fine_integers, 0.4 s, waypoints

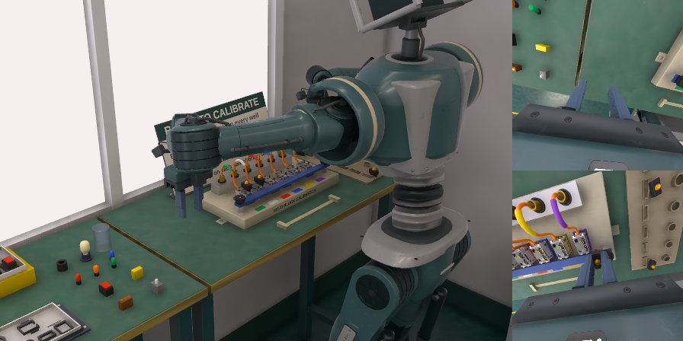R 424 -183 113, 0 0 -100, -1 -100 0, 14. L 365 358 126, 0 0 -100, 2 -100 0, 40. Base. Camera -692 1211 849, 64 -65 -42, -71 -70 0
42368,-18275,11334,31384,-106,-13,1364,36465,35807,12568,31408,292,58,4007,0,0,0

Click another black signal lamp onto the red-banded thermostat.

43516,-4472,11216,31410,31,118,0,36448,35810,12586,31391,272,70,4007,-2,-1,0
